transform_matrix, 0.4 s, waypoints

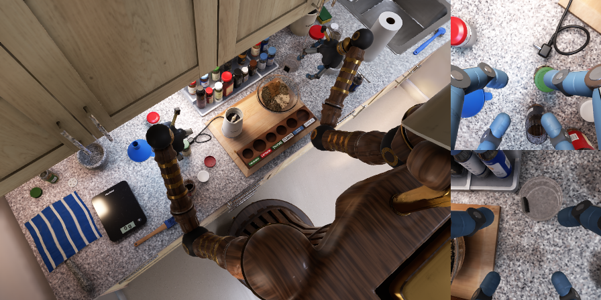R 607 -547 135, 45 23 -86, -56 -68 -47, 110, tips 0 -65 179, 64 0 179, 0 64 179, -64 0 179. L 635 207 174, 24 -21 -95, -20 -97 16, 67, tips 0 43 179, 43 0 179, 0 -43 179, -43 0 179. Base. Camera 171 337 1333, 25 -23 -94, -60 -80 3
right matrix: 0.695 -0.560 0.451 0.607 -0.697 -0.680 0.228 -0.547 0.179 -0.472 -0.863 0.135; gripper: 0.110; thumb: 0.000 -0.065 0.179; index: 0.064 0.000 0.179; middle: 0.000 0.064 0.179; ring: -0.064 0.000 0.179
left matrix: 0.951 -0.200 0.236 0.635 -0.152 -0.966 -0.208 0.207 0.270 0.162 -0.949 0.174; gripper: 0.067; thumb: 0.000 0.043 0.179; index: 0.043 0.000 0.179; middle: 0.000 -0.043 0.179; ring: -0.043 0.000 0.179
base: 0.000 0.000 0.000

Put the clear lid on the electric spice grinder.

right matrix: 0.899 -0.369 0.235 0.635 -0.420 -0.880 0.223 -0.548 0.124 -0.299 -0.946 0.112; gripper: 0.109; index: 0.065 0.000 0.179
left matrix: 0.956 -0.223 0.192 0.628 -0.207 -0.973 -0.096 0.188 0.208 0.052 -0.977 0.161; thumb: 0.000 0.044 0.179
